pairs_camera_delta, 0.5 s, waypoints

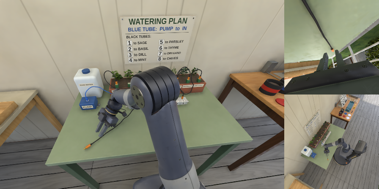R -227 202 604, -50 86 11, 69 47 -55, 25. Base. Head -6 41. Camera 609, 0 -75 -66

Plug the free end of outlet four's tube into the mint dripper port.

position x=-20 y=+11 z=-2 rotation rx=-0.7 ry=+1.1 rz=+2.7 grip=+1 | base forward=+0 left=+0 turn_left=+0.0
